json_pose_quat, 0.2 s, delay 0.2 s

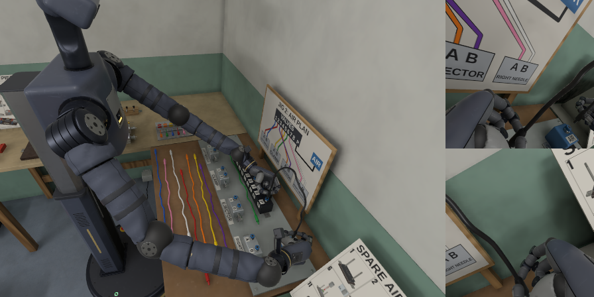R 667 -389 125, 31 83 -46, 94 -35 0, 1, tips 19 35 106, 19 57 108, 7 45 63, -10 43 56, -22 42 51. L 649 -211 110, -11 -90 -43, -99 13 0, 0, tips 18 -35 106, 19 -55 108, 7 -45 63, -10 -43 56, -22 -42 51. Base. Camera 304 -762 843, 19 75 -63, 98 -21 4
{"right": {"position": [0.667, -0.389, 0.125], "rotation": [0.297, -0.702, -0.486, -0.428], "gripper": 0.001, "thumb": [0.019, 0.035, 0.106], "index": [0.019, 0.057, 0.108], "middle": [0.007, 0.045, 0.063], "ring": [-0.010, 0.043, 0.056], "little": [-0.022, 0.042, 0.051]}, "left": {"position": [0.649, -0.211, 0.110], "rotation": [0.402, 0.557, -0.634, 0.355], "gripper": 0.000, "thumb": [0.018, -0.035, 0.106], "index": [0.019, -0.055, 0.108], "middle": [0.007, -0.045, 0.063], "ring": [-0.010, -0.043, 0.056], "little": [-0.022, -0.042, 0.051]}, "base": [0.000, 0.000, 0.000]}

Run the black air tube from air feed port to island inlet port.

{"right": {"gripper": 0.000, "thumb": [0.020, 0.044, 0.102], "index": [0.020, 0.048, 0.103], "ring": [-0.010, 0.042, 0.056], "little": [-0.021, 0.042, 0.051]}, "left": {"position": [0.648, -0.210, 0.099], "rotation": [0.401, 0.558, -0.634, 0.354], "thumb": [0.021, -0.055, 0.095], "index": [0.023, -0.035, 0.093], "ring": [-0.011, -0.043, 0.057], "little": [-0.021, -0.042, 0.051]}}
